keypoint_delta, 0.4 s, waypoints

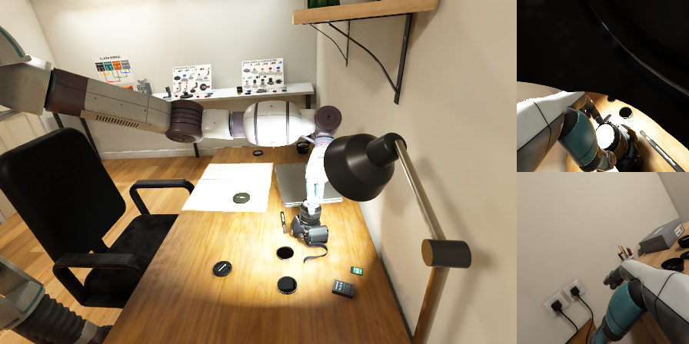R -95 432 -129, 83 35 43, 51 -17 -84, 119, tips 21 -14 152, 30 130 154, 6 130 155. L 122 487 688, -10 99 -3, 18 5 98, 42, tips 21 -15 153, 22 -100 154, 9 -54 93. Base. Camera 1348, -4 47 88, 100 9 0

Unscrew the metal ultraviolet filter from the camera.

R500500500500500500500500500i500500500 L501497500513502490482499510t500500500i500500500m500500500 B500500500
